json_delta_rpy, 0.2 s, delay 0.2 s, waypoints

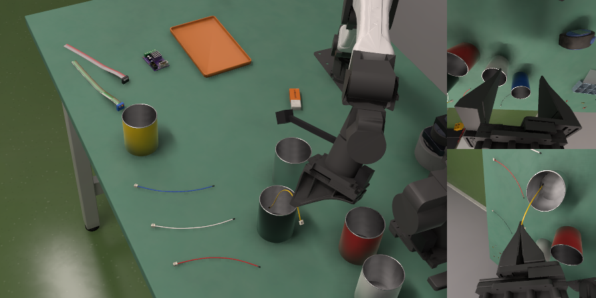R 397 101 138, 45 21 -87, -71 -50 -49, 0. L 231 314 152, 5 5 -100, -1 100 5, 75. Camera 817 749 1054, -28 -63 -72, -93 37 3

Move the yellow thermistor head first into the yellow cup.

{"right": {"position": {"x": 7.5, "y": -35.2, "z": 50.0}, "rotation": {"roll": 5.0, "pitch": -2.1, "yaw": -1.4}}, "left": {"position": {"x": -0.7, "y": -0.1, "z": 0.4}, "rotation": {"roll": 0.0, "pitch": 0.0, "yaw": 0.4}}}
